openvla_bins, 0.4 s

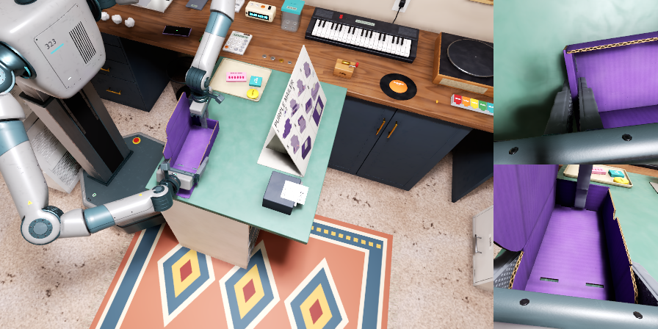R -222 -30 1262, 25 -55 80, 96 24 -13, 120. L -175 -172 1345, -1 50 86, -27 83 -49, 9. Base. Camera 1101, 1 -50 -86

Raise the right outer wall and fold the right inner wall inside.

128 128 128 128 129 127 255 127 130 132 128 129 127 13 128 128 128
